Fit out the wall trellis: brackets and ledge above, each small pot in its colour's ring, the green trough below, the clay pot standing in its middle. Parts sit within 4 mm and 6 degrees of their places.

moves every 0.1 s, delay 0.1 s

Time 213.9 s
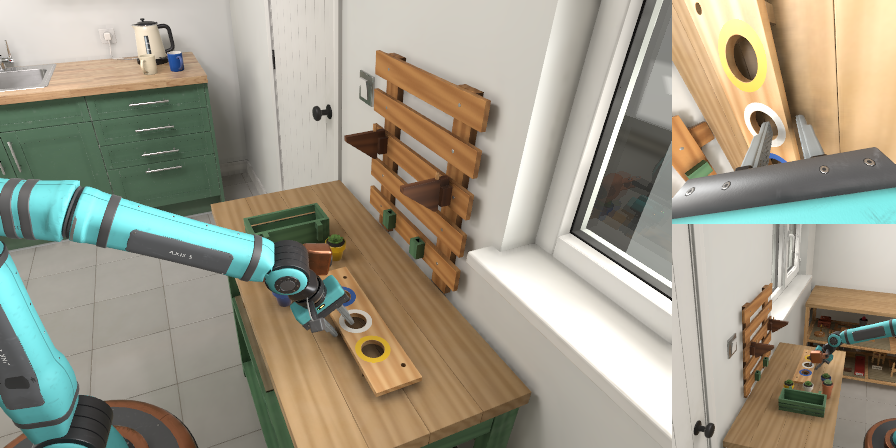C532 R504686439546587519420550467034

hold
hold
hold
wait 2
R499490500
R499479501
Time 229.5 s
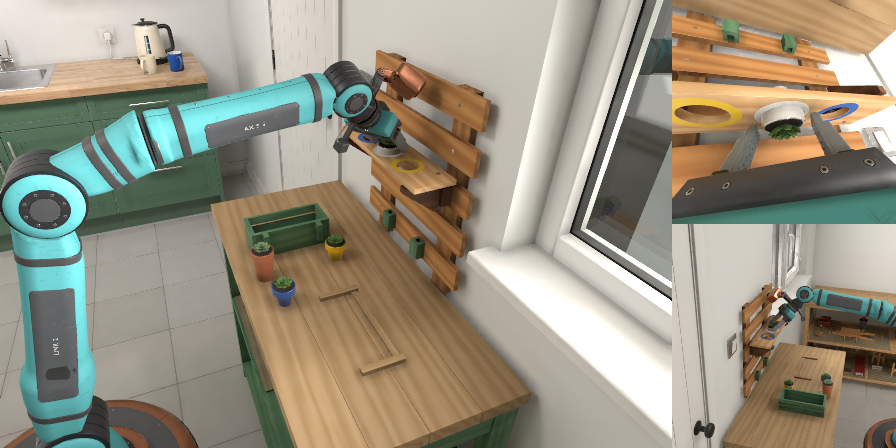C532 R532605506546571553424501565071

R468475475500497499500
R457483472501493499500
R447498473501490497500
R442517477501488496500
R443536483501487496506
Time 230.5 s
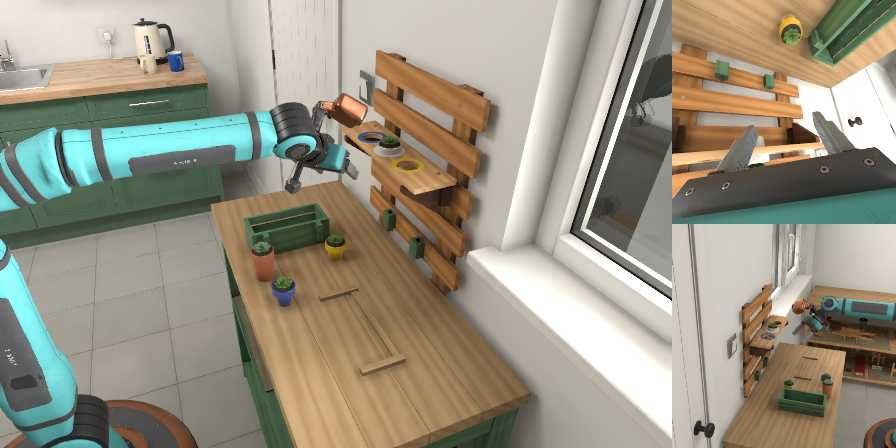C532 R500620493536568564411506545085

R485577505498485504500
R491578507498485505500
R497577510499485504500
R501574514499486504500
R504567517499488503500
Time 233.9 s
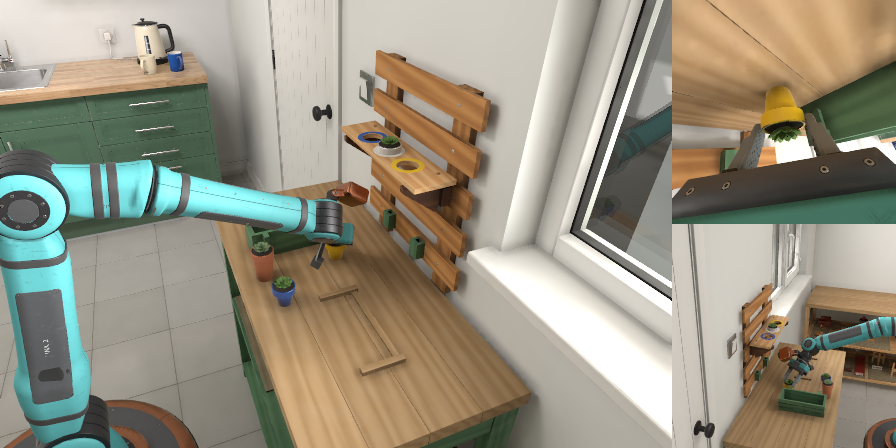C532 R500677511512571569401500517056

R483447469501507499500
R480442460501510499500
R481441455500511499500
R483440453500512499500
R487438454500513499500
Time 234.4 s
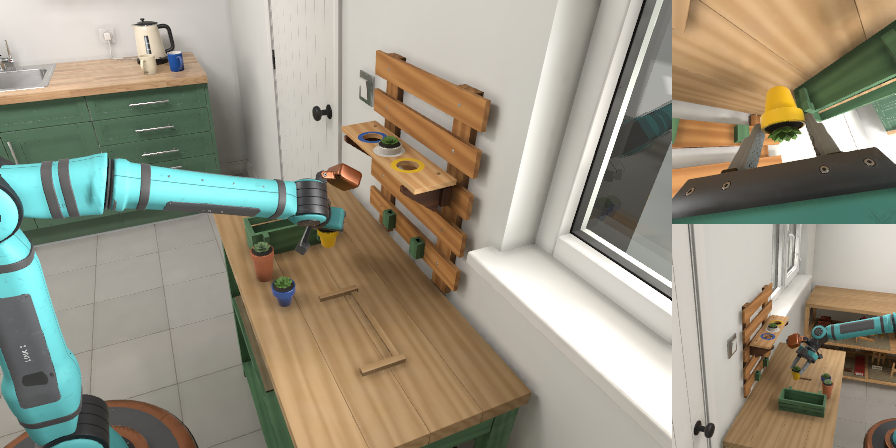C532 R495660501517571569403500524056

R492436456500513499500
R499433460500513499500
R506431463500513499500
R515429470501514499500
R523429476501514499500
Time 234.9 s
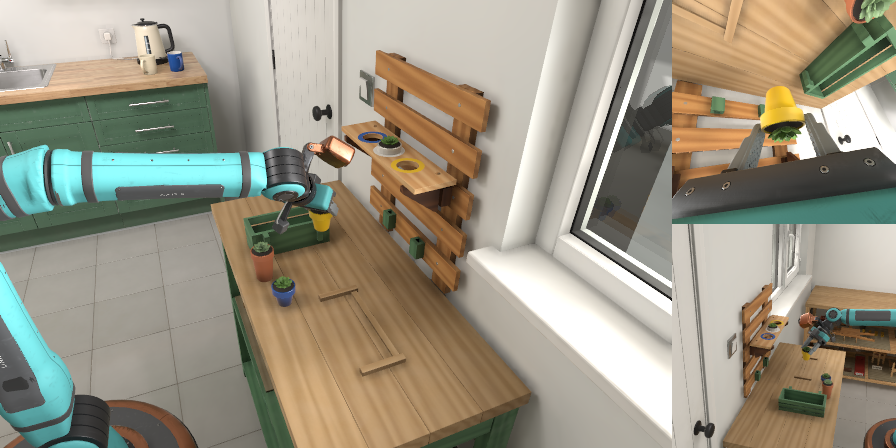C532 R492637485529571565408501540056

R531430484501515499500
R538432491500514499500
R544435498500514499500
R549438503500514498500
R553442508501515498500
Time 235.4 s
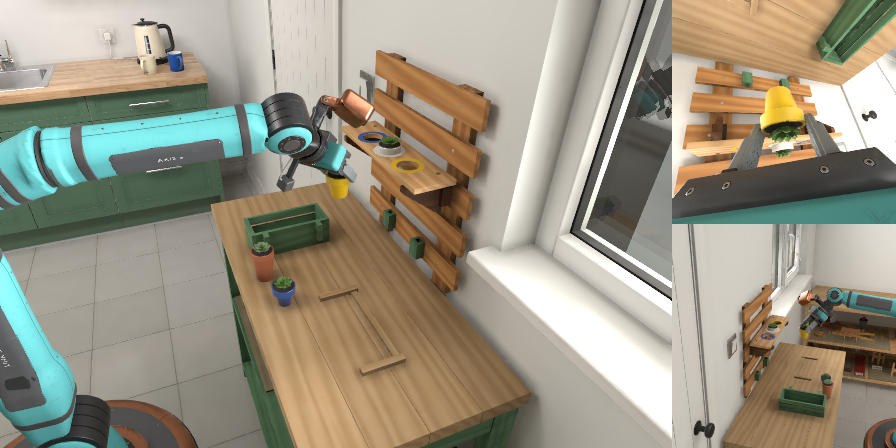C532 R504608477542570558418501557056

R556446511501515498500
R558453514501515498500
R559463516501514498500
R555481516501511499500
R548499515501507499500
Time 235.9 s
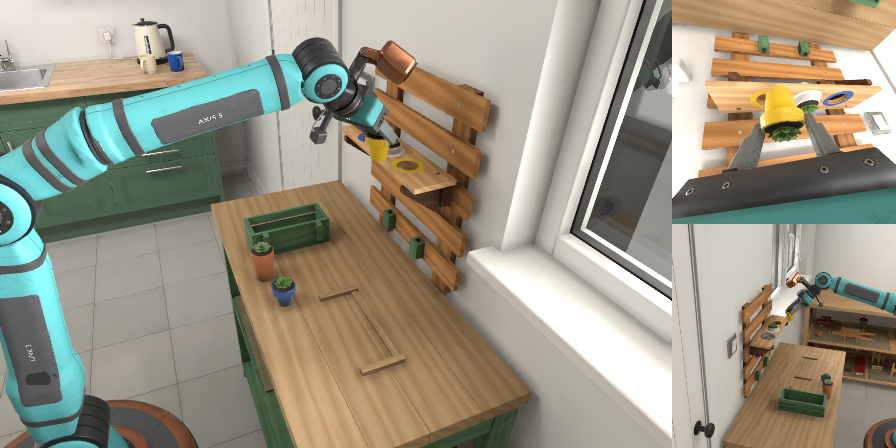C532 R526589481553569549431502572056

R536515512
R524523508
R512521505
R505516502
hold
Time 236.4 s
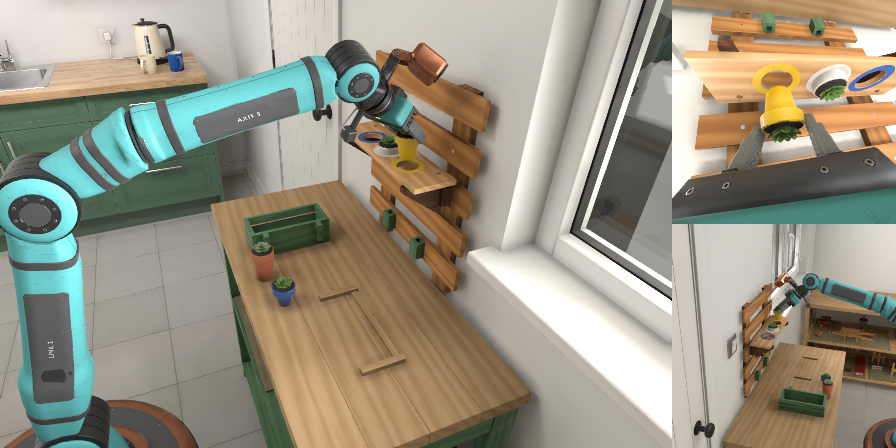C532 R540593485556569546435502576056

hold
hold
hold
R499506501499500500500
R499514501
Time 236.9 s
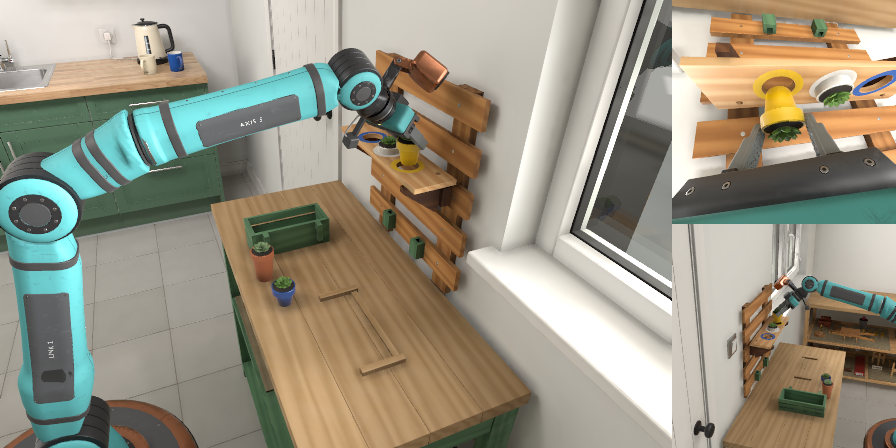C532 R541595486556569546435502576056

R499521501
R498524501499500500500
R498522500
R498519500
R499513500
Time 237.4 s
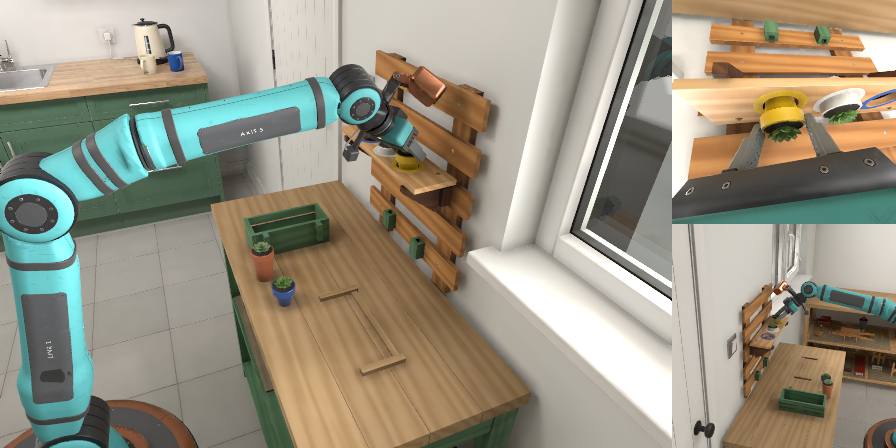C532 R541603486556569545435503576056

R499508500
R499504500
hold
hold
hold
R499499500500500500515
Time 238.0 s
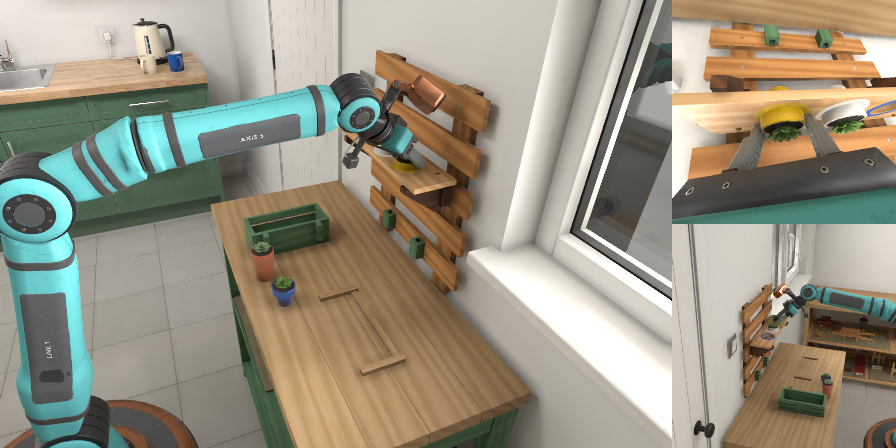C532 R541607486556569545435503576056

hold
R498499500
hold
R495495498
R491489494
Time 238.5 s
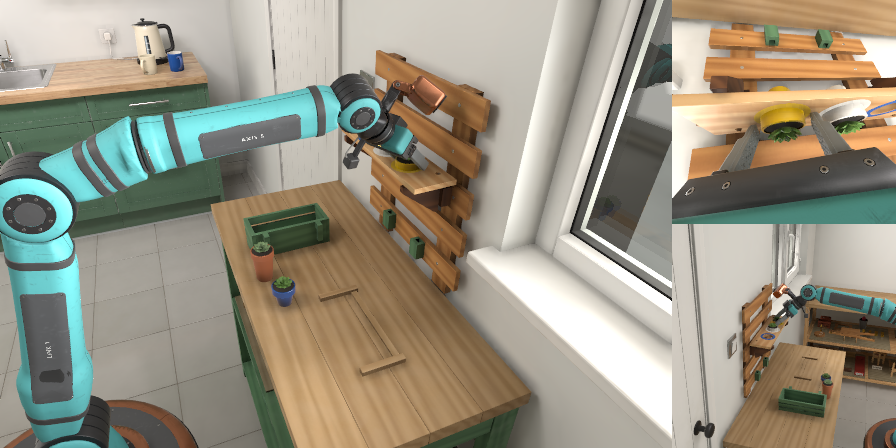C532 R541607486556569545435502576071

R484482489
R475476483
R465479479
R454490476499501501500
R446508476499501502500
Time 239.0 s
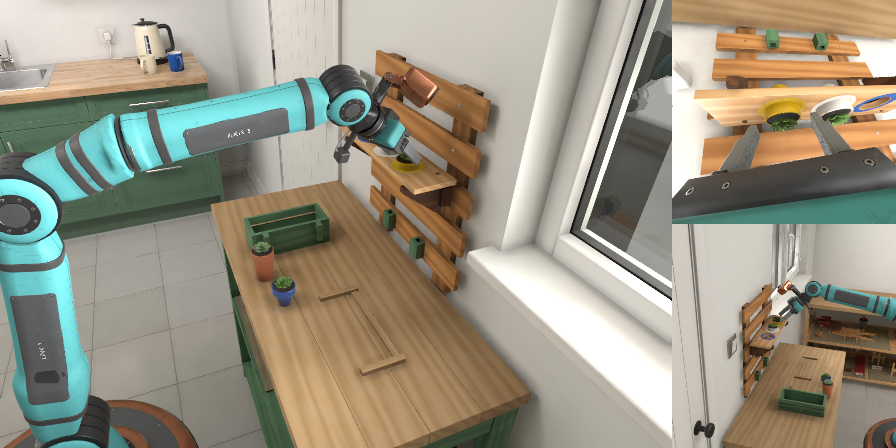C532 R535601482556569545435503576071

R441524477499501502500
R440538479499501502500
R441547481499501502500
R442552483499501502500
R444555484499501502500
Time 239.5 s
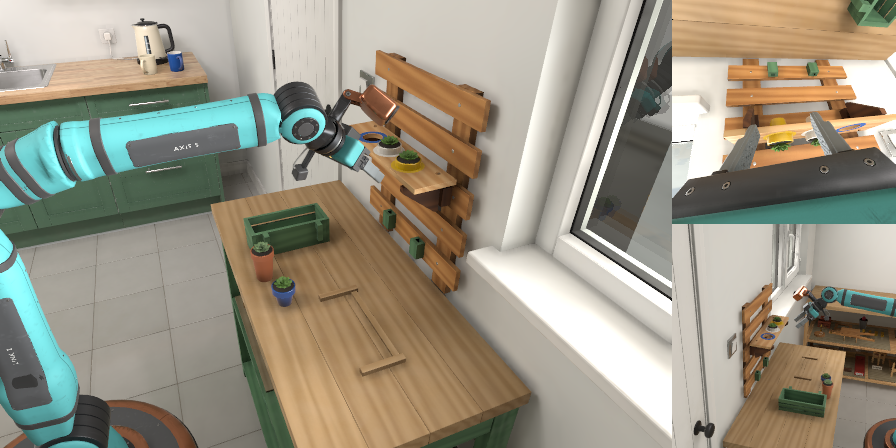C532 R514610473555571544436502577071

R445556484499501502507
R446557484499501503500
R446558484499501503507
R447559485499502503500
R447559486
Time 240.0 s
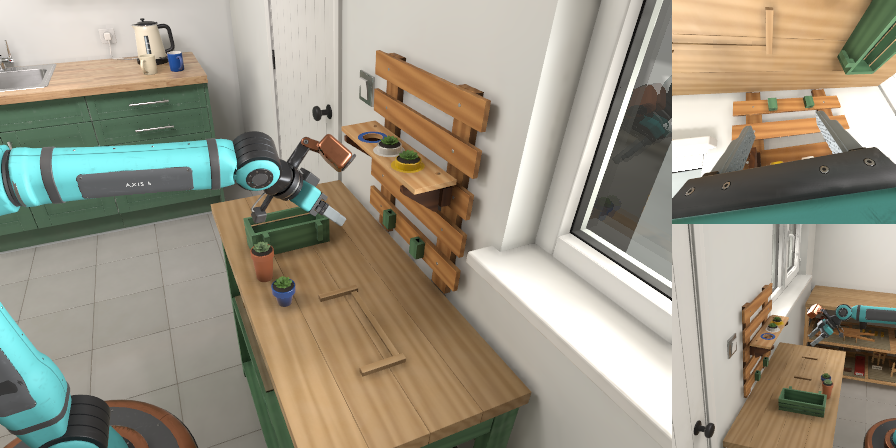C532 R494631467554572543437501578085

R448559486498502502500
R448560487498502503500
R450560488
R455556490499501503500
R463548493499501502500
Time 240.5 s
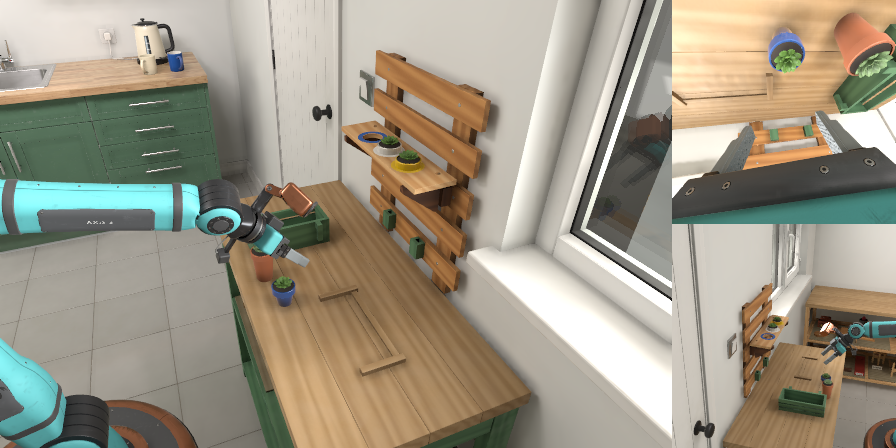C532 R474654462553575540439500579085

R473537496
R484525499
R492514500
hold
hold
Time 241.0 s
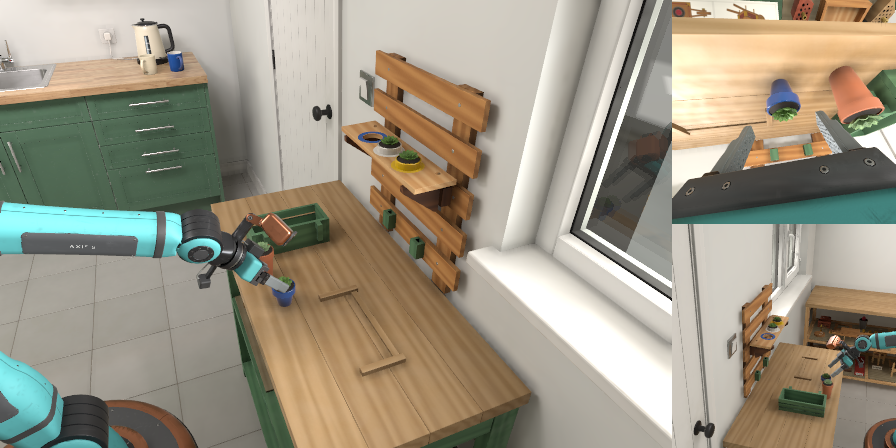C532 R464669461552576539440500580085

R499500499
hold
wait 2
R503504502
R506509505
R511516508
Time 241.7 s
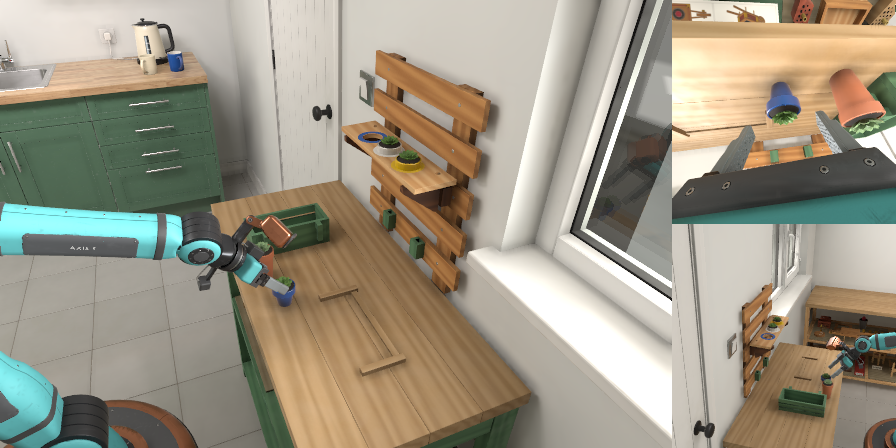C532 R465670461552576539440500580085

R513519510
R513519510
R510516508
R507511506
R504507503
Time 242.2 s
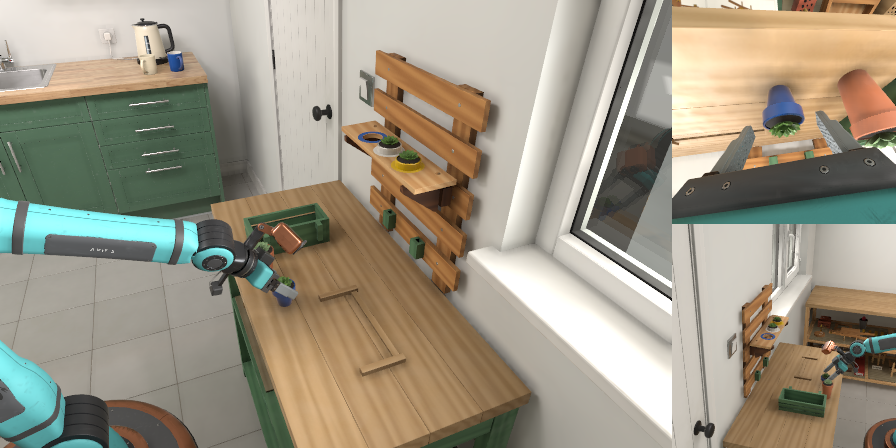C532 R469677464552576539440500580085

hold
hold
hold
R500499500500500500466
hold
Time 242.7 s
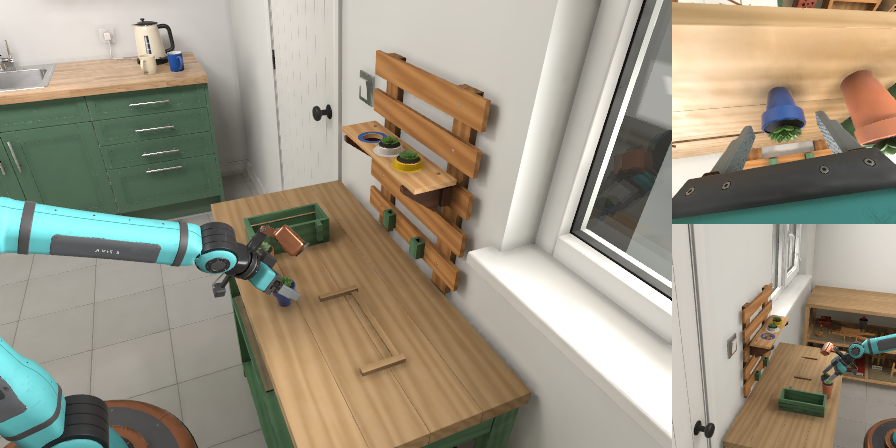C532 R470678465552576539440500580085

hold
hold
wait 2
R500491499
R503482500
R514471500
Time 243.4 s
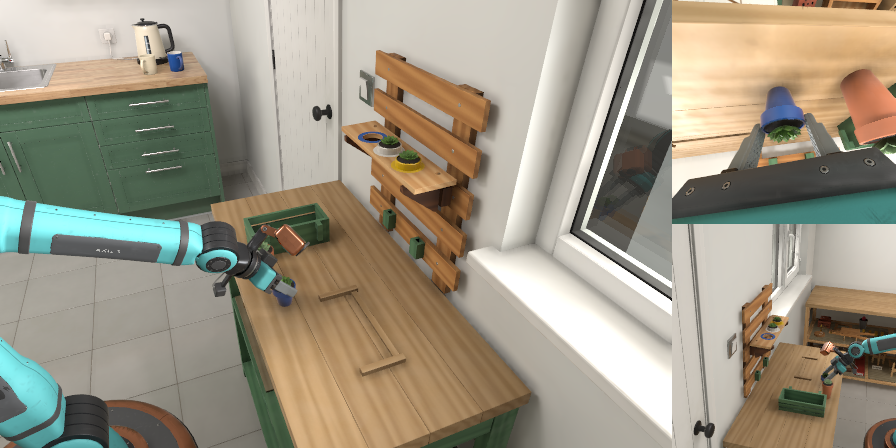C532 R470678465552576539440500580056

R526463502
R537454506
R541447511
R539440516
R535436519500499499500
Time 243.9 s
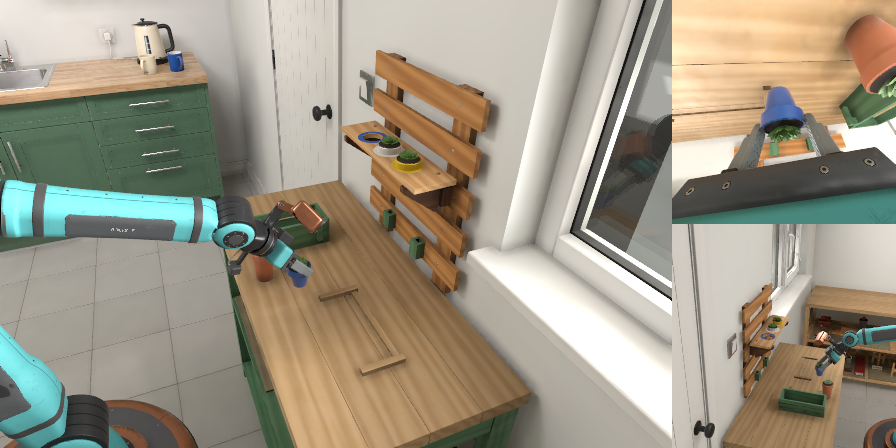C532 R481663467552576539440500580056

R530434523
R526433526
R522432529
R519432532501499500500
R517432533
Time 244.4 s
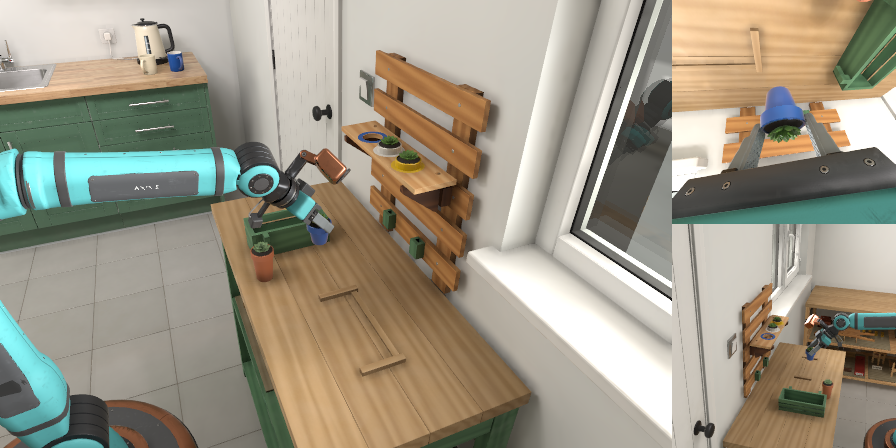C532 R492641476552576539439501579056

R516433535
R516434538500499499500
R516436540
R516438542500499499500
R518440544
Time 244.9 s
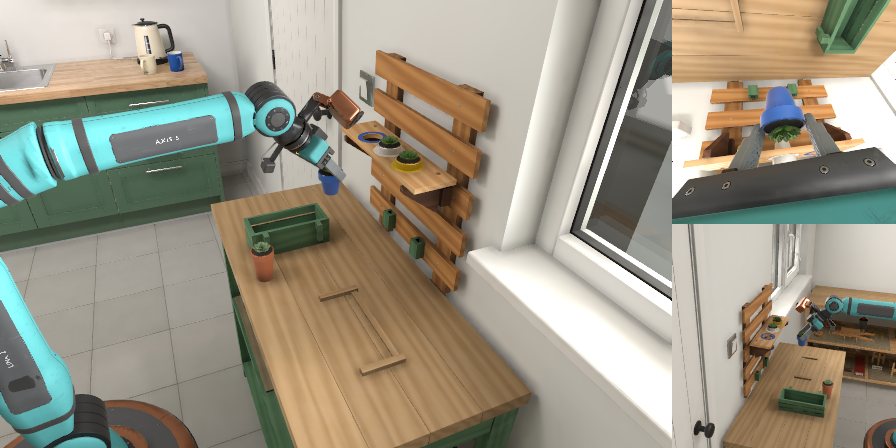C532 R499613491551576539438501579056

R520443547501498500500
R523447550
R528455553
R533463555501499499500
R538478553501499499500
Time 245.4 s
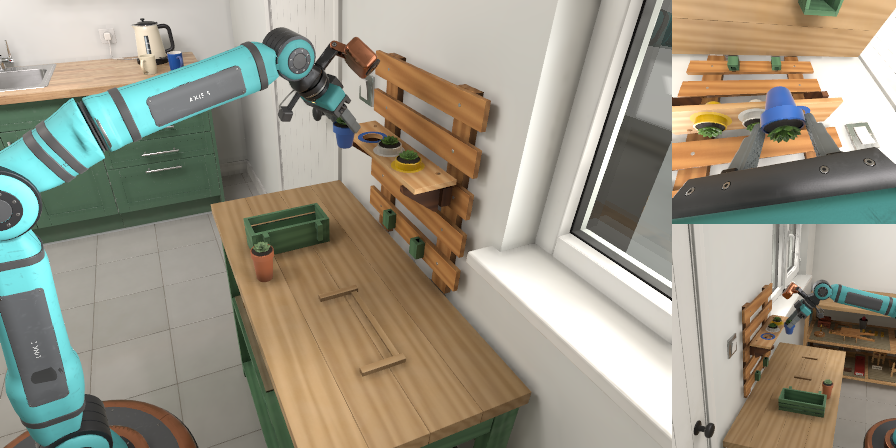C532 R508593509550576541437500578056

R541493549
R537508538501499499500
R531516527
R520515515
R510511507500499500500
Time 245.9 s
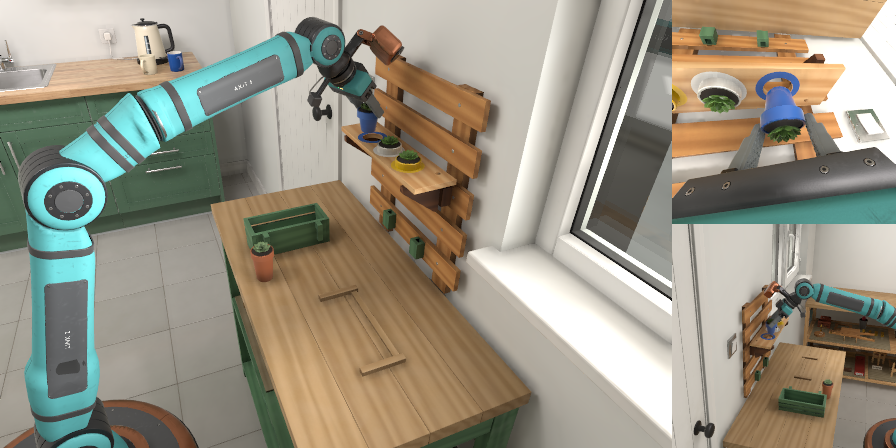C532 R522593525551576541436500577056

R504506503
R501503501
hold
hold
hold
R499506499500500499500
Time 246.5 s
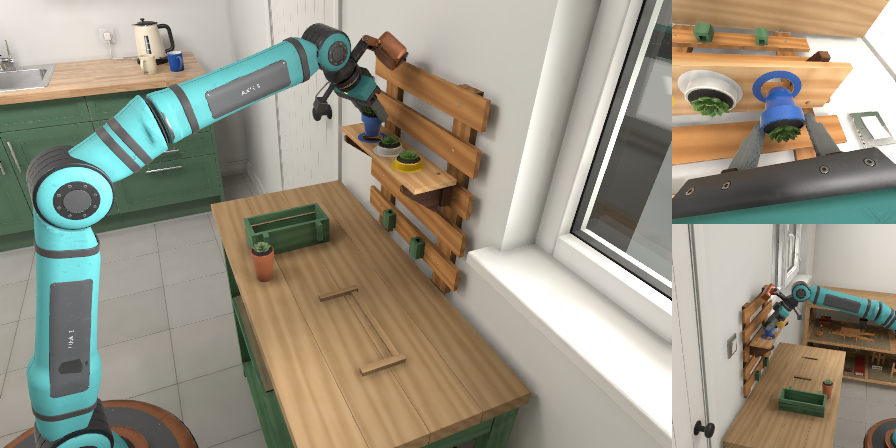C532 R524596527550576542436500577056

R499513499
R499521499
R499523499
R500522499
R499518499
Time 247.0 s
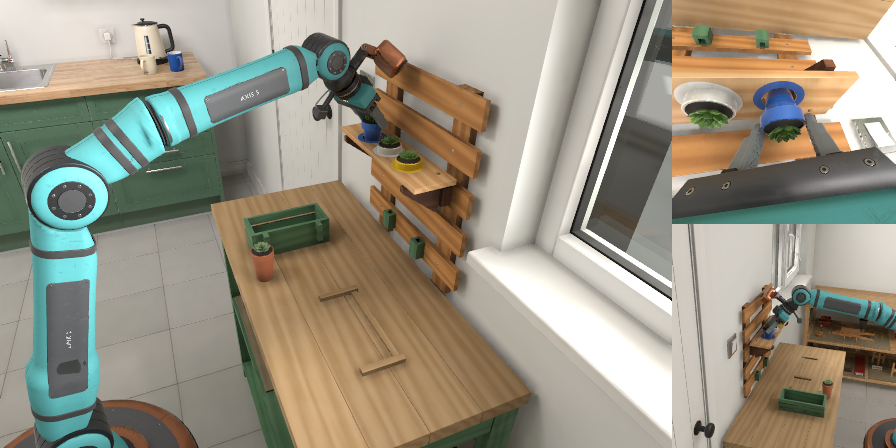C532 R524601527551575542436501577056

R499513499
R499508499
R499504499
hold
hold
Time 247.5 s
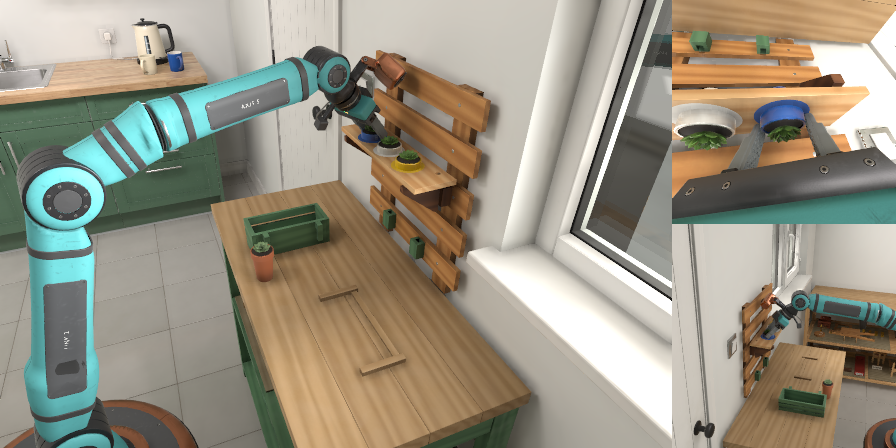C532 R524607527551576542436501577056

R499499500500500500515
hold
hold
hold
R498497498
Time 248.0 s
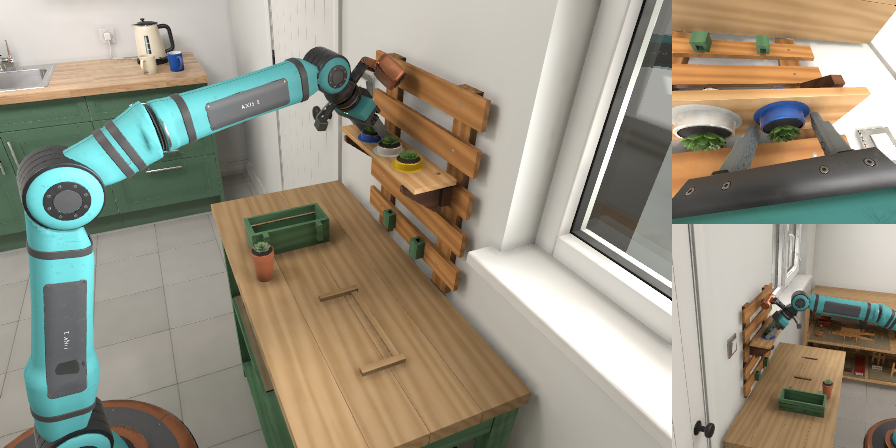C532 R524607527551575542436501577071

R494492495
R489485491
R481476486498499500500
R474472483496498501500
R469476483491495502500
R467484486485492503500
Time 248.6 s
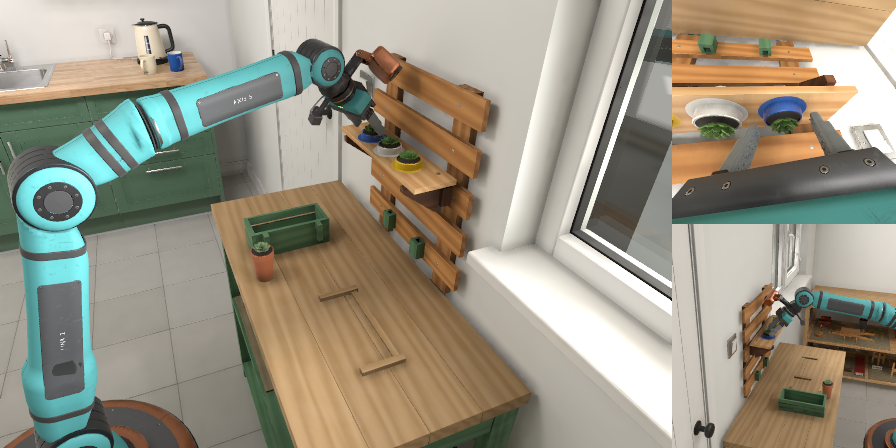C532 R520601524550576541435502576071

R467494490481489504500
R467502494478488505500
R467509497477488505500
R467514500476488505500
R467519504476488505500
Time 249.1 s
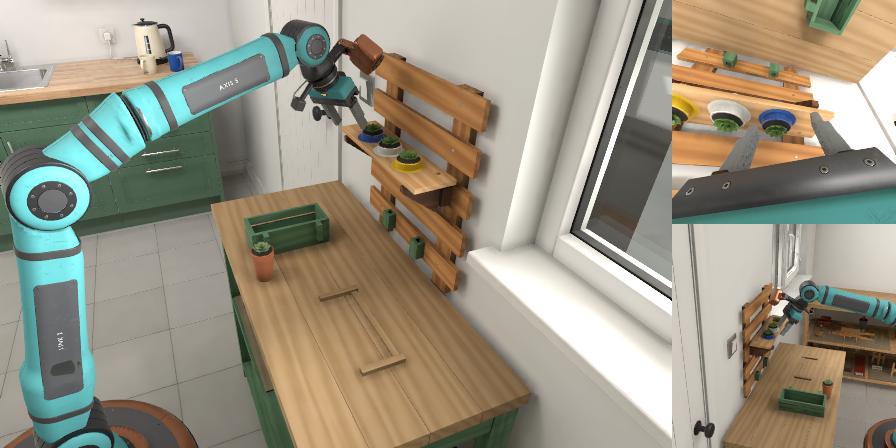C532 R509599520543585530427513567071

R469523507476488505490
R470527510476488505500
R473530513476487506494
R475532516476487506500
R477534518476487506500
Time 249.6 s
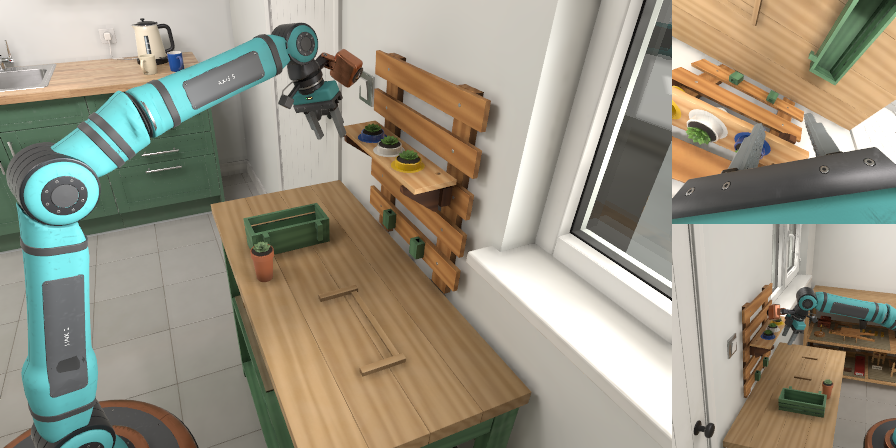C532 R497608523534594505415528545055

R479536519477488506500
R481537520477488507491
R484537521477488507500
R486538522477487507500
R488538522477487507500
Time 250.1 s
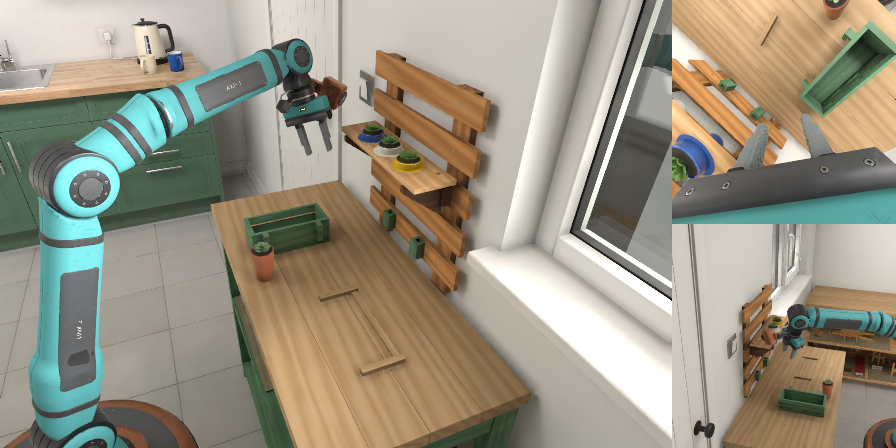C532 R489622530527594481407531521046

R489539522477487507489
R491539522477487507500
R492539522477487507500
R494539522477487507500
R495539521477487507500
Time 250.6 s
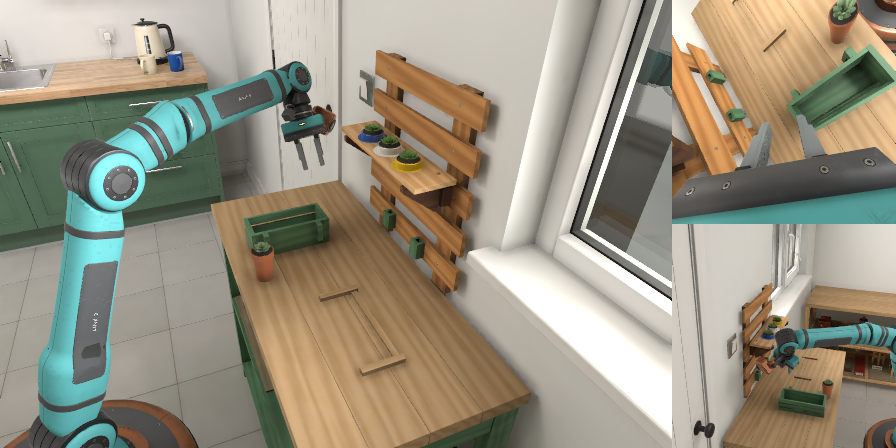C532 R485638539525587457403525495035

R496539519477487507500
R497539518477487507500
R499539515478487507500
R501539513479488506500
R504538507482490505500
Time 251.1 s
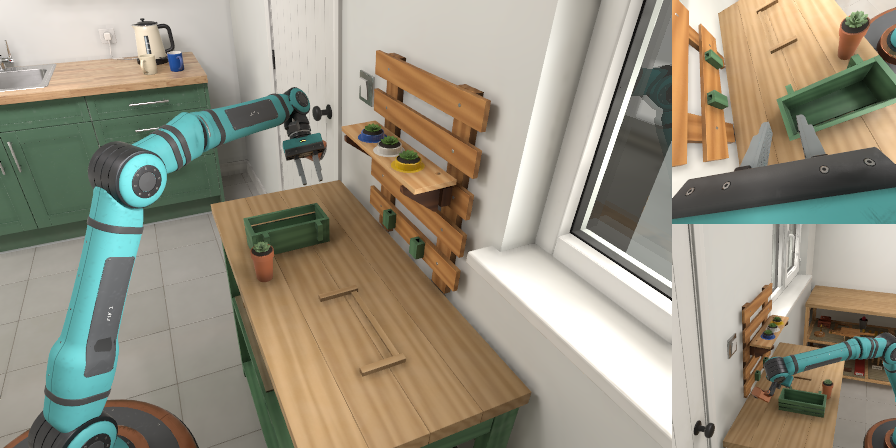C532 R484653547527573437404511473035

R505535501486492504500
R505527497491495503500
R504516495495497501500
R502508496
hold
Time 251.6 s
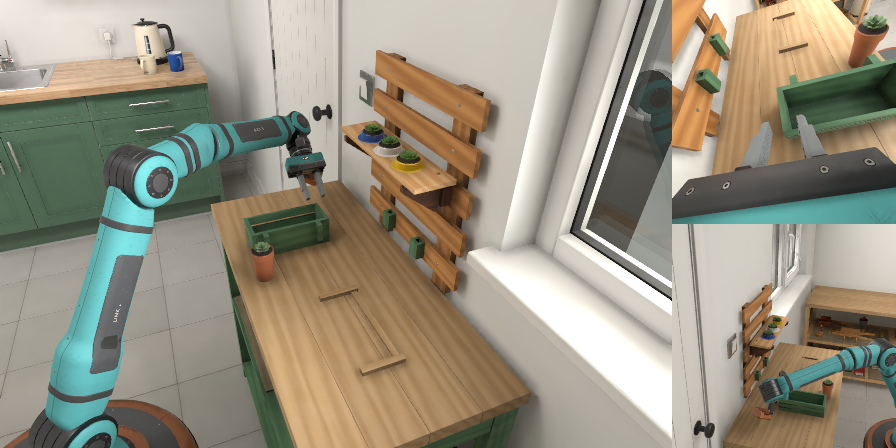C532 R485665548530562428408500462035

R500500498
hold
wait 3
R500498498
R500498497
hold
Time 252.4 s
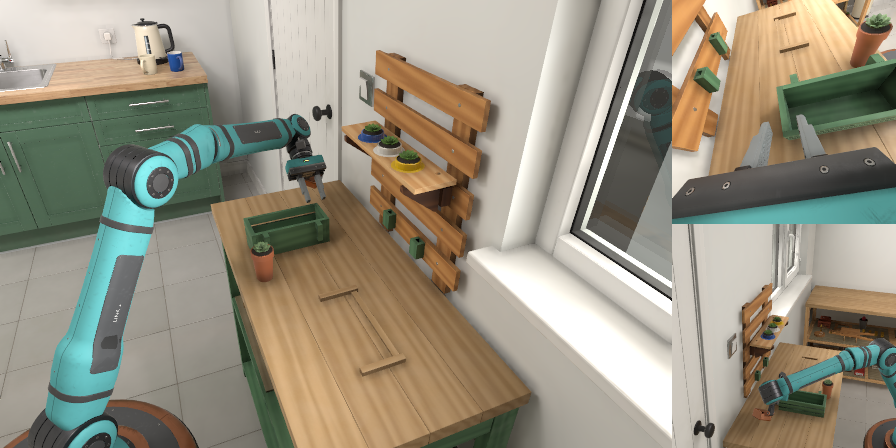C532 R486666548531561427408500461035

hold
hold
R500499499
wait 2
R502503493
R505508487
R508514481500500501500
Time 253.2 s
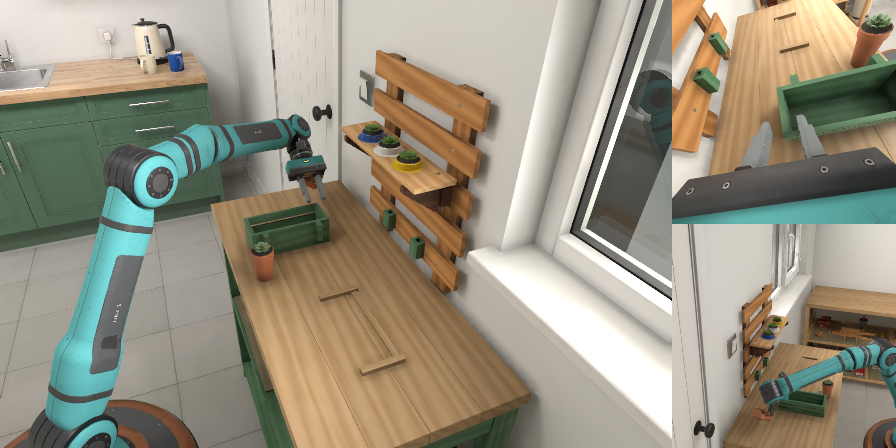C532 R486667547531561427408500461035

R509517478
R509516478
R507513480
R505509486
R503506491
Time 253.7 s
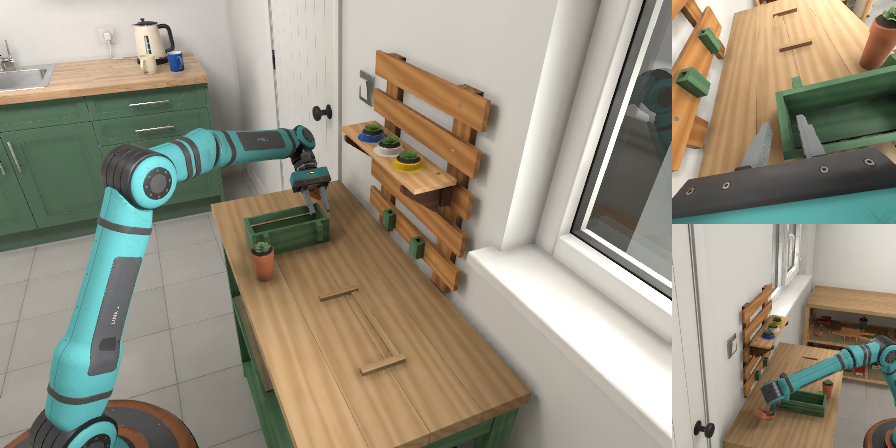C532 R489673540530562427408499461035

hold
hold
hold
R500499498500500500465
hold
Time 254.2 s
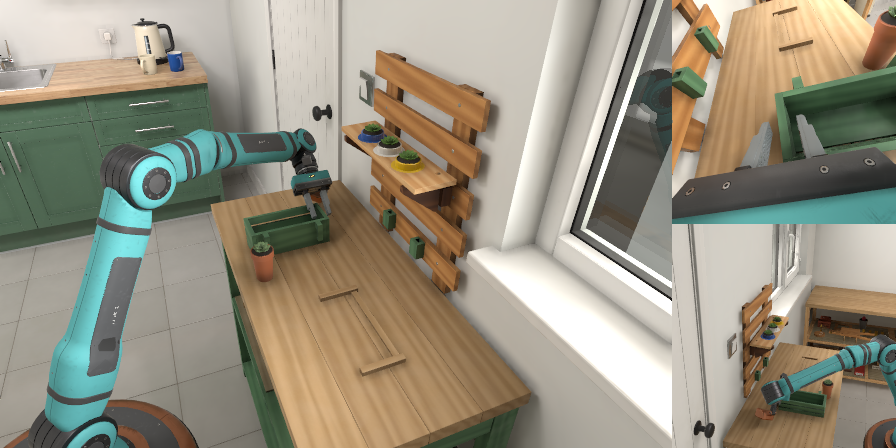C532 R490674538530562427408499461035

hold
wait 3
R499490499
R499481501500499500500
R496471513500497500500
R492465526500493500500
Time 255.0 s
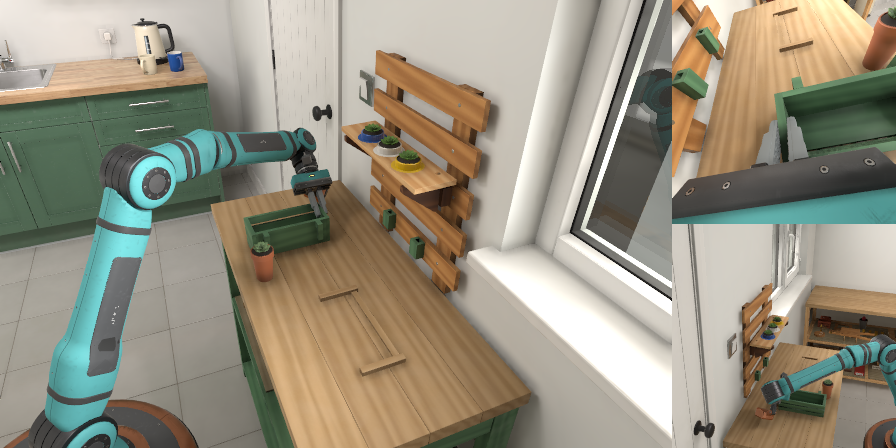C532 R490673538531562427408500461011

R489463539500487500500
R487463546499481500500
R487464545499476500500
R488466541499474500500
R491467533499473500500
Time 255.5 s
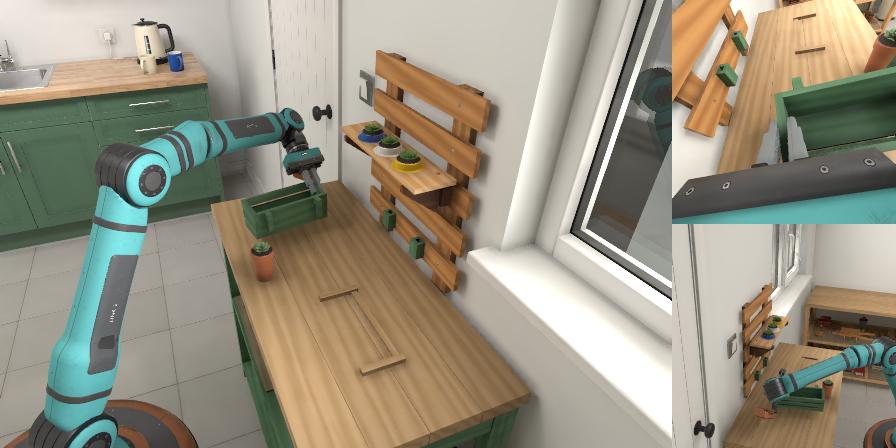C532 R486660552543561434416500446011

R493469526500473500500
R497471516500473501500
R501473507500473500500
R506476496499473500500
R510479487499473500500
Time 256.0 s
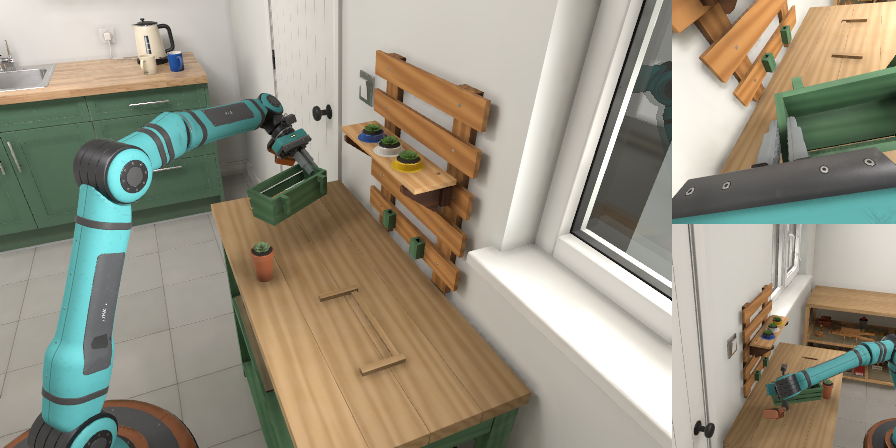C532 R484650562564561453440501420011

R515483477499474500500
R520488469499474500500
R526493463499474500500
R530498458499473500500
R534502455499473500500
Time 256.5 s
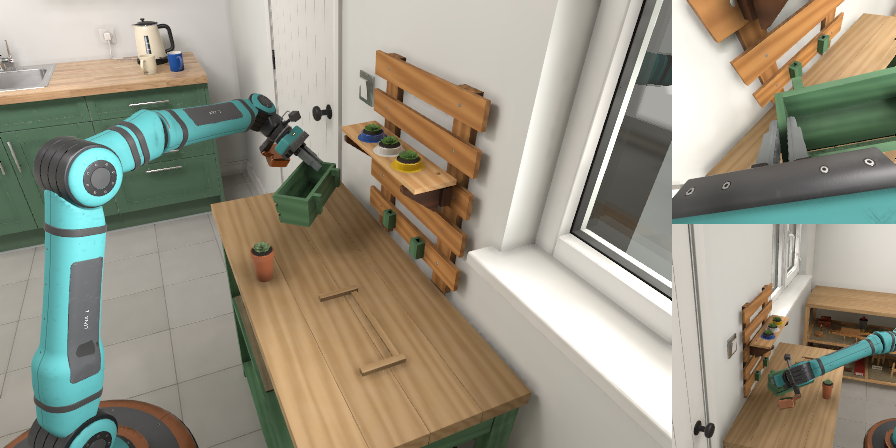C532 R490644555577561478472501404011

R537506454499474500500
R540510454499474500500
R541514456499474500500
R541516460499475500500
R539517466499476500500
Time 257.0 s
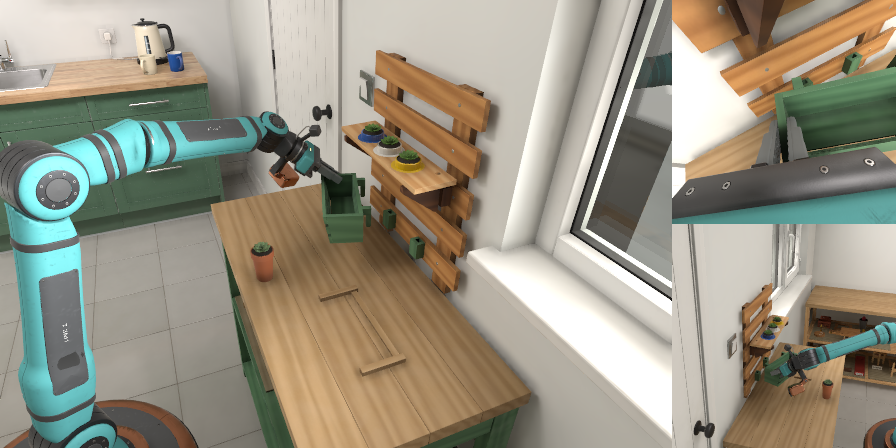C532 R505647539579561507508500400011

R535516473499479500500
R531514479499483499500
R524510485500489499500
R516506491500494499500
hold
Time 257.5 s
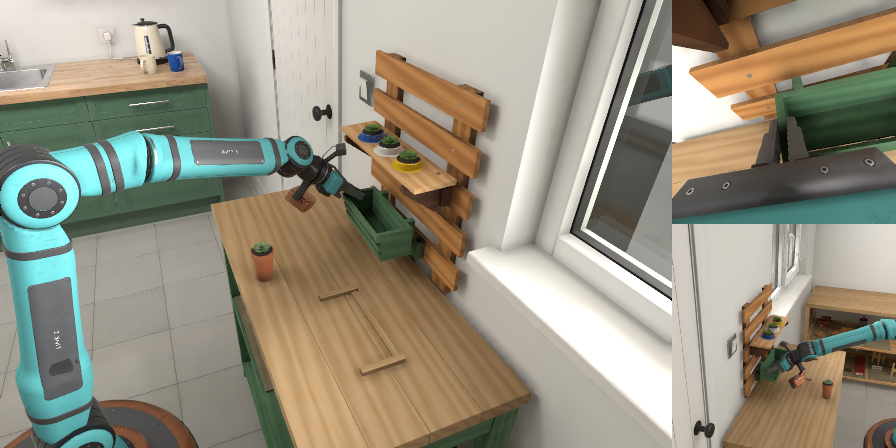C532 R518653530574561528535500406011

hold
R501498499499499499500
R500498499
hold
hold
